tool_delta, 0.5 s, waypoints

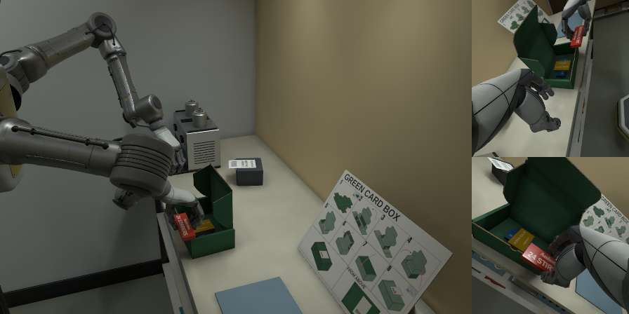R -163 708 1003, 0 100 0, 93 0 38, 35, tips 14 24 134, 25 75 135, 6 75 135, -12 74 131. L -264 667 1293, -17 99 -1, -87 -14 48, 52, tips 13 -17 134, 25 -85 135, 6 -85 135, -12 -85 132. Base. Camera 1651, 0 43 90, 100 1 0

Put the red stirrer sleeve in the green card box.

R586548504500500499485t502515497i499492498m500496499r500498500 L499500500500500500501t500500500i500499500m500501500r500500500 B500500500
